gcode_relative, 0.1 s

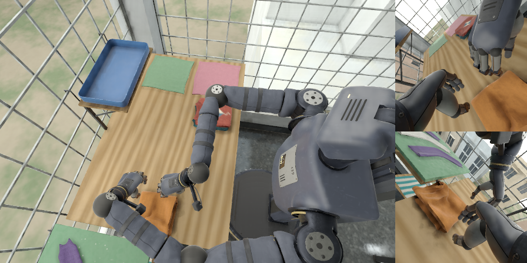R 511 134 87, 4 2 -100, 94 35 4, 38, tips 15 21 124, 21 73 125, 4 73 125, -13 74 121, -28 76 109. L 645 141 93, 0 3 -100, 7 100 3, 38, tips 15 -20 124, 21 -73 125, 4 -73 125, -13 -74 122, -28 -76 109. Base. Camera 364 259 934, 11 -44 -89, -98 -20 -2

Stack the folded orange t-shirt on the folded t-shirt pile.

T1 G91 G1 X0.4 Y1.8 Z-0.5 A0.0 B-0.2 C3.3 S37.8
T2 G91 G1 X0.3 Y1.6 Z-1.0 A0.1 B0.1 C0.9 S37.7
